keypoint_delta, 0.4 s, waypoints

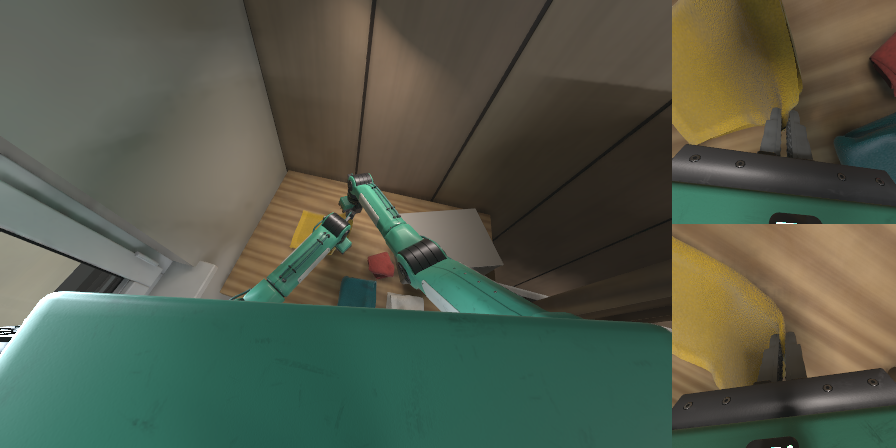R 58 809 549, -14 99 3, 91 12 39, 5. L 4 807 398, 2 98 17, 69 11 -72, 7. Base. Head 3 58. Camera 1702, 0 85 53, 100 0 0

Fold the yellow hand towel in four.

R501452488490498509484499498 L469453492501498511511498507 B500500500 E499500
